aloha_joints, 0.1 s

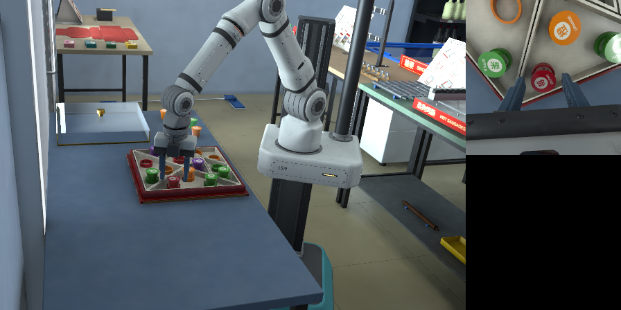R joints 40 31 106 -1 43 135, 455 -338 837, -1 0 -100, -9 100 0, 54. Torso joints 415. Base. Camera 1694 -29 1478, -91 -11 -40, -16 98 9
[0.707, 0.549, 1.844, -0.009, 0.753, 2.348, 0.49, 0.415, 0.000, 0.000, 0.000]

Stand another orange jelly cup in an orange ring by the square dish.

[0.730, 0.490, 1.867, -0.008, 0.790, 2.324, 0.49, 0.415, 0.000, 0.000, 0.000]
